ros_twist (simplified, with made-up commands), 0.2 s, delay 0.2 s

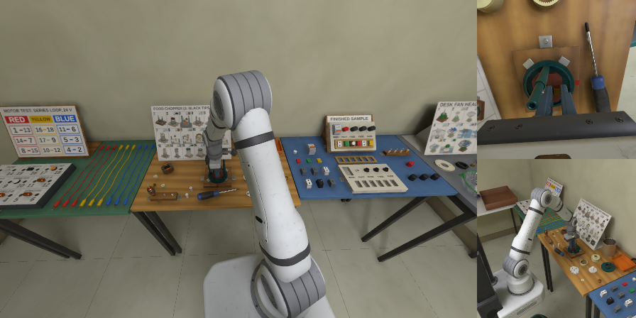R 562 120 61, 0 0 -100, -99 16 0, 13. Base. Camera 3 133 710, 69 -15 -71, -21 -98 0

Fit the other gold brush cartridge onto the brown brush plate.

twist: {linear: {x: -0.001, y: 0.001, z: 0.013}, angular: {x: 0.00, y: 0.00, z: 0.00}}
gripper: {position: 0.028}
cmd_vel: {linear: {x: 0.000, y: 0.000}, angular: {z: 0.00}}
